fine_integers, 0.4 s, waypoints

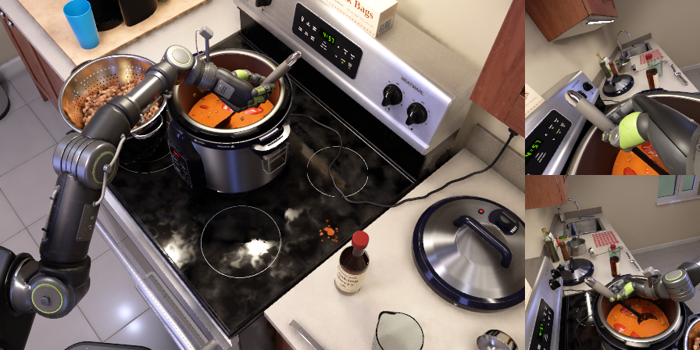R 583 -505 268, 66 -60 -46, -73 -65 -20, 12, tips 17 38 113, 25 68 114, 7 63 115, -12 60 110, -27 64 99. Camera -281 -598 1198, 55 7 -83, 9 -100 -2
58282,-50467,26803,21978,-11501,14566,1185,1677,3779,11320,2457,6822,11352,716,6347,11549,-1158,5954,11014,-2743,6357,9943

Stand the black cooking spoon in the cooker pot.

58271,-50456,26828,21975,-11487,14568,2131,1631,3108,11228,2440,7589,11345,706,7059,11426,-1159,6739,11001,-2718,7095,9941
